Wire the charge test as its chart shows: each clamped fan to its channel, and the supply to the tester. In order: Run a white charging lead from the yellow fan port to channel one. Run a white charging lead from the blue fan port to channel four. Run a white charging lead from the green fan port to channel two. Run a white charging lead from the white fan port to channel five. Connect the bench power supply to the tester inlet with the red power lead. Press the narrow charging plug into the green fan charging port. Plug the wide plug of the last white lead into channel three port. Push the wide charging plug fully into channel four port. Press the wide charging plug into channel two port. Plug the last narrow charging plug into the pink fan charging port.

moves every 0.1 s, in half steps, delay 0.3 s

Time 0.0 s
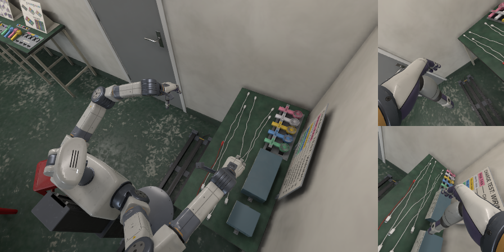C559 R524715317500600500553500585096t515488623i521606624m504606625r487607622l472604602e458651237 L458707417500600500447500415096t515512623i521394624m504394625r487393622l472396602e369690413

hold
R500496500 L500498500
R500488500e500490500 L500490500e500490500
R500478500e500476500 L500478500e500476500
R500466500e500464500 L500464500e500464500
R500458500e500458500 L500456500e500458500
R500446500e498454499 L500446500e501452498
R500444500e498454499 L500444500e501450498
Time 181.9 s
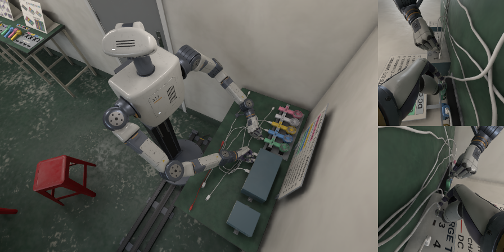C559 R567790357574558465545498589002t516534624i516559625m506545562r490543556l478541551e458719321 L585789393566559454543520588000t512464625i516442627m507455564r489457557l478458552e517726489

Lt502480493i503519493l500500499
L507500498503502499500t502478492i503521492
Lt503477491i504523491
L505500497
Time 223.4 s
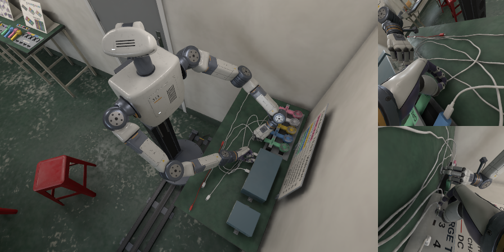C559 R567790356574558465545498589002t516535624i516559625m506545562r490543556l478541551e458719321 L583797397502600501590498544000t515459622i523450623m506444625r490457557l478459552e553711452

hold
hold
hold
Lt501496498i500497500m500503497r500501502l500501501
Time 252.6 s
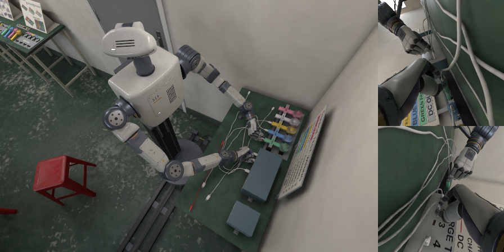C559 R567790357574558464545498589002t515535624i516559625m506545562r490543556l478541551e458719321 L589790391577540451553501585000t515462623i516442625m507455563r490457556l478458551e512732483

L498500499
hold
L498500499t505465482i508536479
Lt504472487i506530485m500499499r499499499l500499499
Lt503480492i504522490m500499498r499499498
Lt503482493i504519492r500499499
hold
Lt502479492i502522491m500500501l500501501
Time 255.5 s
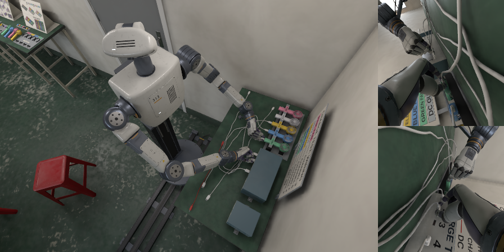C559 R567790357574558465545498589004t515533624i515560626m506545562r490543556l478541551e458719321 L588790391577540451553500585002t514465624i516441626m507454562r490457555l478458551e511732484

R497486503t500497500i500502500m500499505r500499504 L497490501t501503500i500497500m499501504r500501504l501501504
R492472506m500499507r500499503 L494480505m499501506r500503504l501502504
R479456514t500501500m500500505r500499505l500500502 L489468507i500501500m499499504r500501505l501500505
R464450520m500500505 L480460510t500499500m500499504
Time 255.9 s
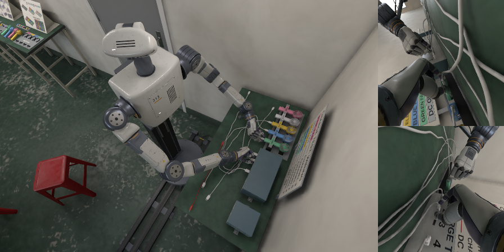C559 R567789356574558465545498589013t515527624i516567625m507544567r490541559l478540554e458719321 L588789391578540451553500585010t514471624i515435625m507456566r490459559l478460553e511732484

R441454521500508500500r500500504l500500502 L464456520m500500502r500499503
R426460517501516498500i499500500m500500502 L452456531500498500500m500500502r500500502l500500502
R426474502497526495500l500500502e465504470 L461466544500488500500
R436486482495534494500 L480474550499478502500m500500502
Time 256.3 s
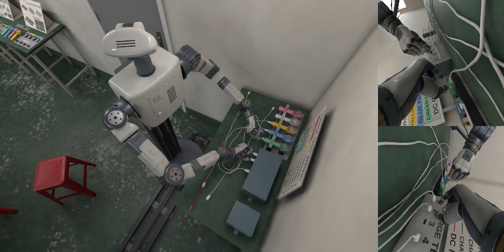C559 R560780360573558463546498589012t515528624i516566625m507544573r490540565l478539557e458710311 L584782394577540451553500585010t515471624i515435625m506455571r490460565l479461558e511726492

R448496473492538491500 L501486551499472502500
R455500469491538489500l501500501 L515492547499470502500
R459500470487536488500 L522496543501468504500m500501501
R460500468485536487500 L525496541501468504500
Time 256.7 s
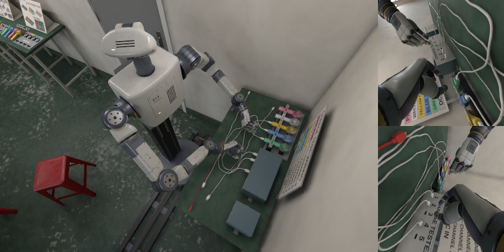C559 R546776357566554447564497577012t515528624i515566625m507543574r490540566l478539559e451714307 L579776404583541461542501591009t515471624i515436625m506456573r490460566l479461560e503721501

R460502468485536487500e480532523 L527498540499466502500
R462504467485536489500 L527498540499466502500
R465502466484536491500 L528498538499468504500
R465502464486536491500 L530500539499468504500
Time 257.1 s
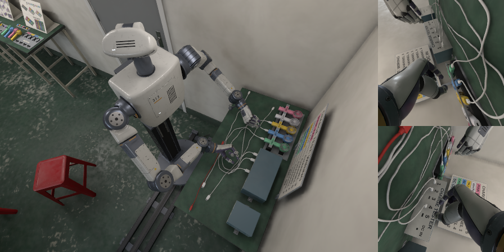C559 R537775350554543428581497558012t515528624i515566625m507543574r490540566l479539559e445721310 L584775413588543480521502598009t515471624i515436625m506457574r490460566l479461560e499721503

R463502463487538494500 L532502537499468502500
R464504461489538496500 L532500537499468502500
R463502459494540498500 L532500537499468504500
R463502457499540497500e493512515 L533500535499468504500
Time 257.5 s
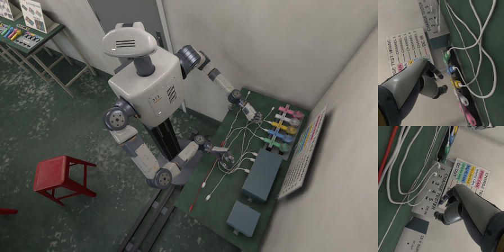C559 R530775343539534414592496540012t515528624i515566625m507543574r490540566l479539559e442725314 L590775421589545498501503600009t515471624i515436625m506457574r490460566l479461560e498721503

R463500457504538499500 L535500536499468504500
R465500458508538500500 L535502536499468502500e511508487
R465500458513538500500 L535502536499468502500e511510485
R466498456513536500500 L537500537499468502500e510514482
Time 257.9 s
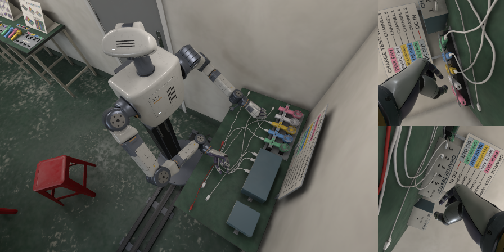C559 R522776334514531406599496514012t515528624i515566625m507543574r490540566l479539559e440730318 L596775429587547517479503598009t515471624i515436625m506457574r490460566l479461560e498723501

R466498456515534498500 L536502539497468503500
R467500458518534497500 L537500537497468503500
R467500458518534495500 L537502537497468501500
R468498456516534495500 L535504536497468501500
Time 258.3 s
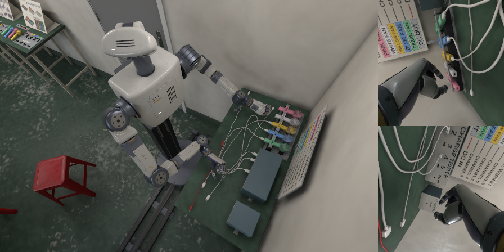C559 R514776325490539408599496488012t515528624i515566625m507543574r490540566l479539559e437731319 L603776437580549535458504591009t515471624i515436625m506457574r490460566l479461560e500725498

R466500456514536494500 L535504534497470501500
R468502456513536493500 L534504532497472501500
R470504457510534495500 L530506530499474502500
R473506460506530495500e492500493 L528508525499478502500
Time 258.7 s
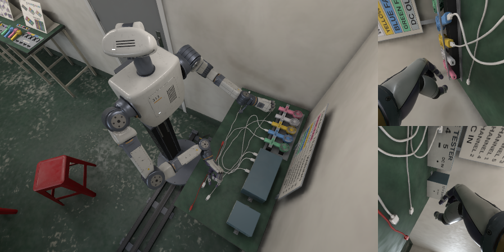C559 R506776317471550419593495464012t515528624i515566625m507543574r490540566l479539559e433732318 L610777445569551551439505579009t515471624i515436625m506457574r490460566l479461560e502729493

R477510466503526497500e497500497 L526512519497482501500
R486516471501520498500e499500502 L522520511498486499500
R495522482501512498500e504502508 L515522505
R504522489500506500500 L511520499
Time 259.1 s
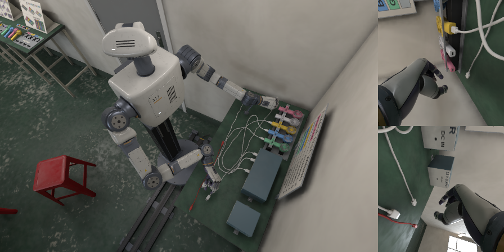C559 R499777309456556430582495444012t515528624i515566625m507543574r490540566l479539559e430733317 L616778452559553561426505567009t515471624i515436625m506457574r490460566l479461560e505732487

R504516495
hold
hold
L498500499
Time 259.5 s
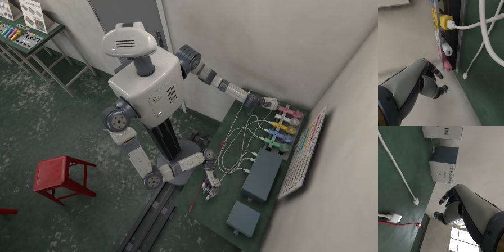C559 R499781305450557434577495437012t515528624i515566625m507543574r490540566l479539559e430733318 L619782453556553564423505564009t515471624i515436625m506457574r490460566l479461560e507735482

hold
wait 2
R502514501500502500500 L502514501
R502530501 L500530500499502502500
R504548501501504498500 L501550498
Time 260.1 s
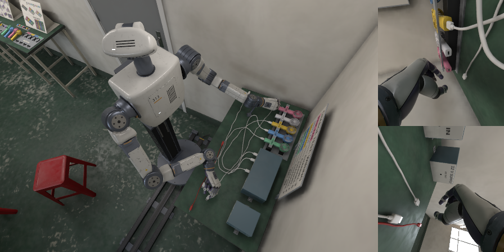C559 R499782305451557434578495437012t515528624i515566625m507543574r490540566l479539559e431733318 L619782452557553563423506564009t515471624i515436625m506457574r490460566l479461560e507735481

R504560501501504498500 L501560498
R502560501 L500560500500502500500e502512473
R502552501 L500550500
R500538500 L499538502
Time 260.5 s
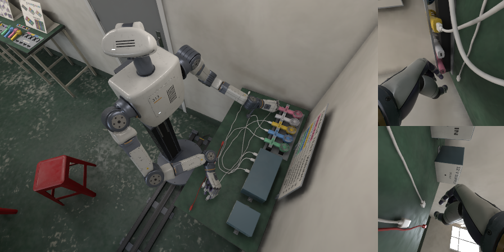C559 R499789305449557436576495435012t515528624i515566625m507543574r490540566l479539559e432734321 L619789452557553563424505564009t515471624i515436625m506457574r490460566l479461560e507736479

R499526502 L498526499
R500512500 L500512500
hold
hold
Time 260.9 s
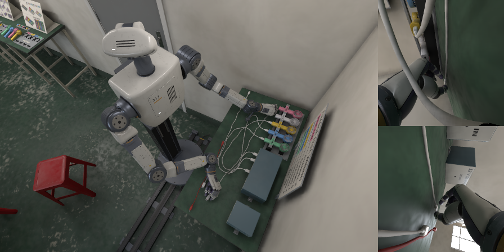C559 R499798305449557436576494435012t515528624i515566625m507543574r490540566l479539559e434736326 L619799452557553562424505565009t515471624i515436625m506457574r490460566l479461560e507738473

Rt501504500i500495500 Lt501496500i500504500
hold
Rt501505500i501494500 Li501504500
Rt501505500i501494500 Lt502496500i501505500
Rt501505500i501494500 Lt502496500
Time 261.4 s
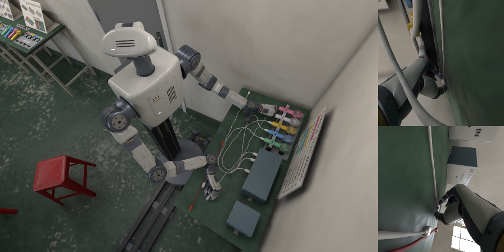C559 R499799306449557436576495435011t514528624i515565626m507543574r490540566l479539559e434736327 L619800452557553562424505565008t513470624i515437625m506457574r490460566l479461560e507739472

Rt502504499i501495499 Lt501496500i500505500
Rt502514495i502486494m500500498r500500498l500500498 Lt501500500
Rt504523491i504478490m500500497r500500497 Lt502490497i502511496m500500499r500500499l500500499
R500502500t502516494i502486494m500500497l501500497 Lt504481493i504520491m500500497r500500497l500500497
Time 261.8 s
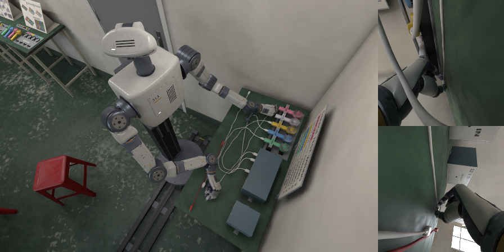C559 R499799305449557436576495435005t514532625i516560626m507544574r490540566l479539559e434736327 L619799452557553562424505565003t514467624i516441626m506457574r490460566l479461560e507739472

Rt502512496i501490496m500500497r500500497 Lt504473489i505526487l501500497
R501504503502500501500t503514496i500487495m500500497r500500497l501501498 Lm500500497r500500497
Rt503511497i501488496m500500497l500500498 Li504526488m500500497r500500497l501499498
Rt503513497m500500497r500500497l500500498 Lm500500497l501500498
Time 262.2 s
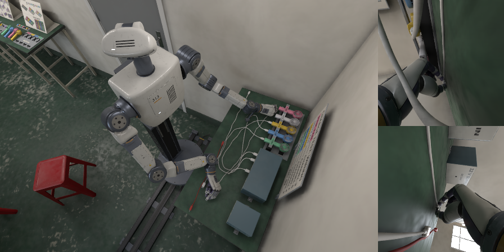C559 R499799305449557436576494435002t514533624i518558625m507544571r490540563l479539557e434736327 L619799452557553562424505565001t514465624i516442626m506457573r490460565l478461559e507739472

Rt503512497m500500497l500500498 Lm500500497r500500497l500500498
Ri502489496m500500497r500501497l500501498 Lt505478491i505523489m500500497r500500497l500500498
Rm500500497l500501498 Lt505475490i505526488m500500497l500500498
Rm500500497r500501498l500501498 Lm500500497r500499498l500499498
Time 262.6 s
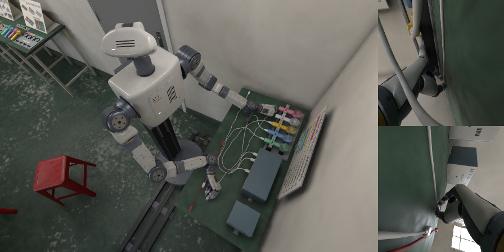C559 R499799305449558436576495435003t514533624i516559625m507544568r490540560l479540555e434736327 L619799452557553562424505565000t513464624i516443625m506456569r490460561l479460555e507739472

Lm500500497l500499498
R500494500 L501496503r499499499
R500482500m500501499r500501499l500501499 L501488503
R502464501 L502472501t504479491i504523489m500499499r499499499l500499499
